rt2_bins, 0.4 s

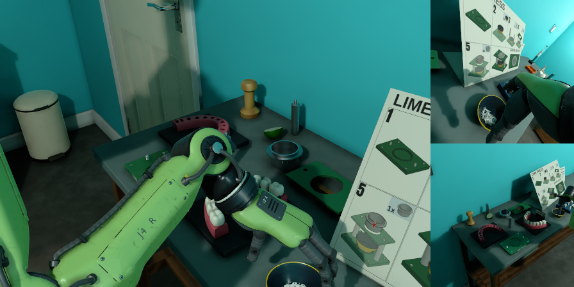R 413 -388 77, 9 -3 -100, 56 -82 7, 96, tips 15 -12 123, 21 106 124, 4 106 125, -13 107 122. Base. Camera 69 -758 589, 45 73 -51, 83 -56 -7

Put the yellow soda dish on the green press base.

0 134 125 118 134 143 114 0 128 128 128 128 128 128 128 128 128 128 128 128 128 128 128
